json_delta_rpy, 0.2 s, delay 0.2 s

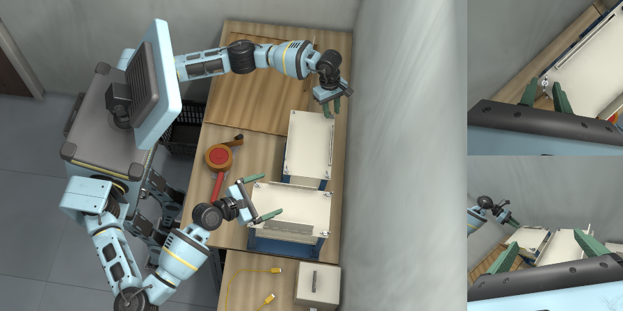R 527 -116 410, 75 61 -26, 60 -79 -14, 110. L 679 291 285, 22 -26 -94, -78 -63 -1, 31. Base. Camera 580 -702 1778, -12 45 -89, 98 22 -2

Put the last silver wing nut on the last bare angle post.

{"left": {"position": {"x": -35.3, "y": 2.3, "z": 8.1}, "rotation": {"roll": -1.1, "pitch": 2.0, "yaw": 6.0}}}
